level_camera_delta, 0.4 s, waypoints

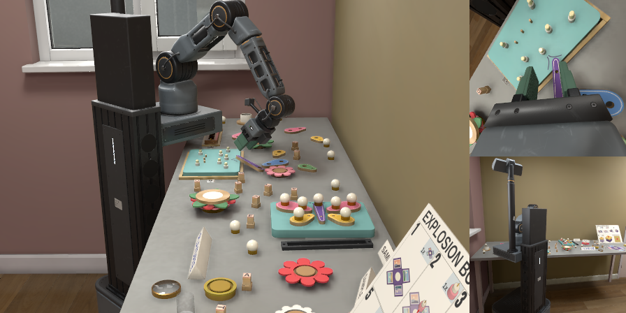R 21 529 1793, -60 72 33, 62 17 76, 39. Base. Camera 612, -1 30 95, 100 2 0

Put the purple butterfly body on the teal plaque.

R525504487498505501500
